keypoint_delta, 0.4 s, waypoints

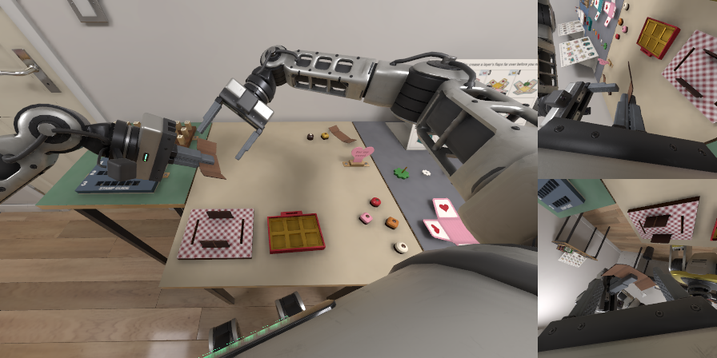R -105 251 318, -59 51 -63, 79 52 -32, 86. L -130 266 270, 77 57 28, -53 82 -21, 1. Base. Head -20 50. Camera 1266, 0 77 64, 100 0 0

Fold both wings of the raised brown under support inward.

R552550469456462609417410470 L500500500503497501498504499 B500500500 E501500
